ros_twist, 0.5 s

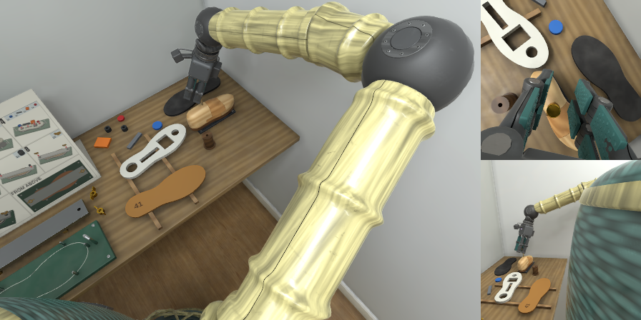R 802 -49 141, 0 39 -92, 100 -5 -2, 32. Base. Camera 179 -310 755, 53 13 -84, 12 -99 -7

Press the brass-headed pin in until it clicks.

twist: {linear: {x: 0.000, y: 0.000, z: 0.050}, angular: {x: -0.29, y: 0.02, z: 0.00}}
gripper: {position: 0.000}
cmd_vel: {linear: {x: 0.000, y: 0.000}, angular: {z: 0.000}}
